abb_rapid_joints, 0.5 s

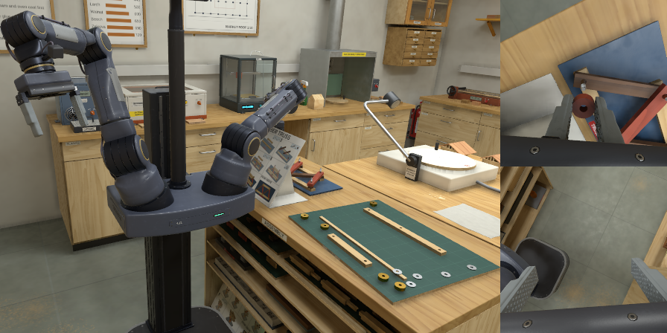R joints 25 -25 -7 95 2 89 -66, 253 -389 441, 35 20 -91, 50 -86 0, 110. L joints 114 47 -48 63 52 76 -8, -321 599 128, 2 0 -100, 49 87 1, 25. Torso joints 589. Base. Camera 1236 -487 675, -80 50 -33, 51 86 4
T_ROB_R: MoveAbsJ [25.3,-25.1,-7.3,94.8,1.9,88.9,-66.1], vmax, fine, tool0;
T_ROB_R: g_MoveTo 110.0;
T_ROB_L: MoveAbsJ [114.3,46.7,-47.8,62.7,52.1,76.2,-8.5], vmax, fine, tool0;
T_ROB_L: g_MoveTo 24.7;
Set_torso [589.0];
Set_base [0.0,0.0,0.0];

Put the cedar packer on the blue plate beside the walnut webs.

T_ROB_R: MoveAbsJ [25.3,-25.2,-7.3,94.9,1.9,88.8,-66.1], vmax, fine, tool0;
T_ROB_L: MoveAbsJ [114.6,47.5,-47.4,62.4,52.6,75.4,-8.7], vmax, fine, tool0;
T_ROB_L: g_MoveTo 12.8;
Set_base [-0.1,0.0,0.0];
